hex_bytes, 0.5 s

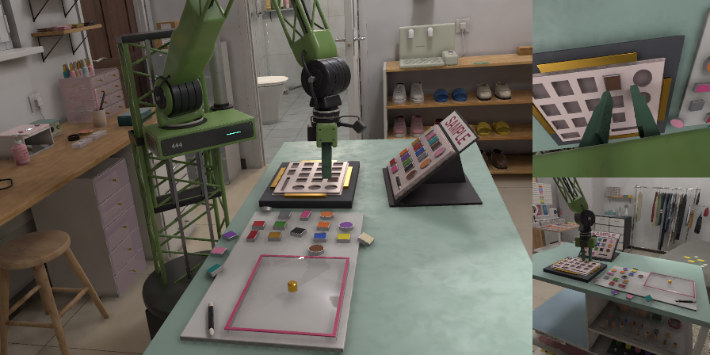R 106 452 1205, -5 100 -4, -8 -5 -100, 30. Base. Camera 495, -3 34 94, 100 10 0

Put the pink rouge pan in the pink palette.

6359148126C76C540DB6C800800800
